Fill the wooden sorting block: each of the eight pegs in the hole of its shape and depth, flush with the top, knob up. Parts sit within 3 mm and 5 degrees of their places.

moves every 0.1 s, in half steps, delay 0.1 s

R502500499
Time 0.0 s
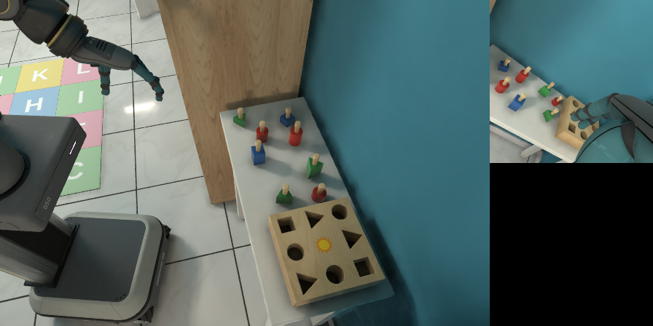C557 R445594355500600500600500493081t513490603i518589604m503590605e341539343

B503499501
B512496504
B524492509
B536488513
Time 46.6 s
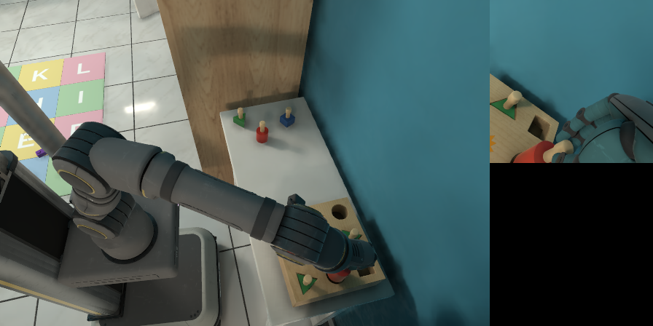C557 R540640290501600500600499500009t513530604i520551605m506551605e440589315

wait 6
R498500501
R500504503499500498500
R500508503
R501510502i498494498
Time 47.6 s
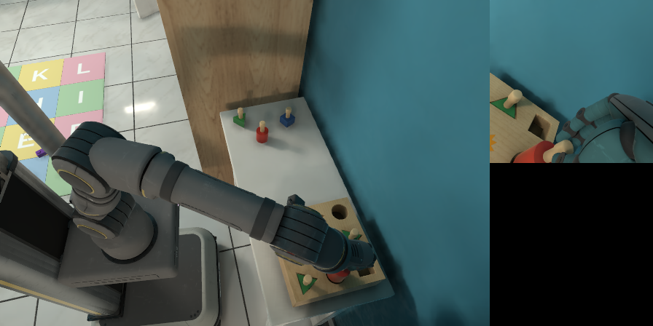C557 R540640290501600500600499500009t513530604i520551605m506551605e440589315

R500512500
R500514500
R499516498
R500514500
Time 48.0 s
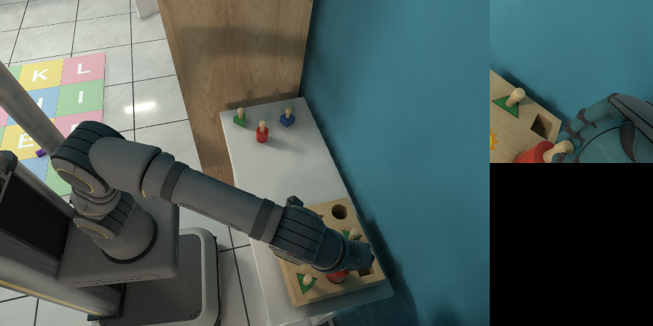C557 R540642291502600500600498500009t513530604i519551605m506551605e440589315

R500514500
R500514500
R500516500
R502516499
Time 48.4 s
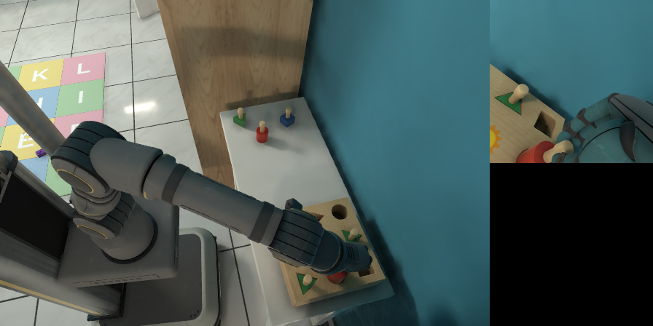C557 R540645291502600500600498500009t513530604i519551605m506551605e440589315

R502514499
R500514500
R500514500
R500516500
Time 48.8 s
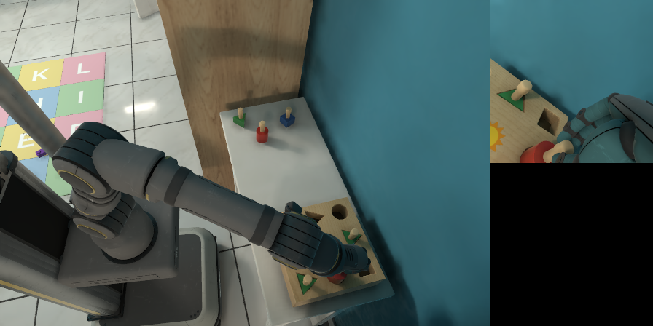C557 R540647291502600500600498500009t513529604i519551605m506551605e440589315

R500516500
R500514500
R500514500
R500514500
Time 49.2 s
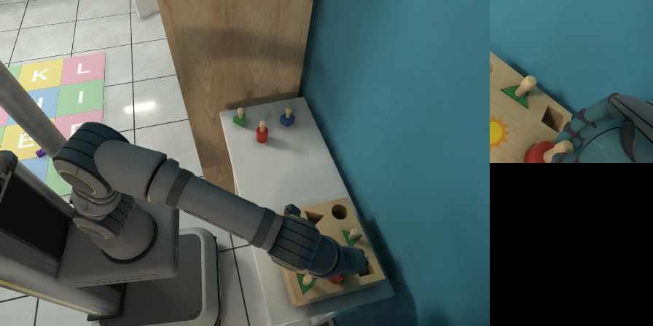C557 R540650291502600500600498500009t513529604i519551605m506551605e441590315

R500516500
R502516499
R502516499
R500514500
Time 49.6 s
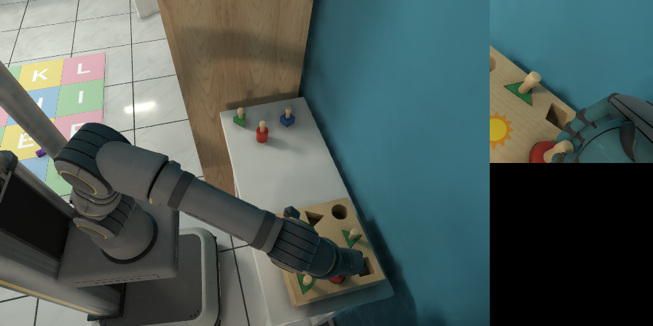C557 R540652291502600500600498500009t513529604i519551605m506551605e441590315

R500510500
hold
hold
hold
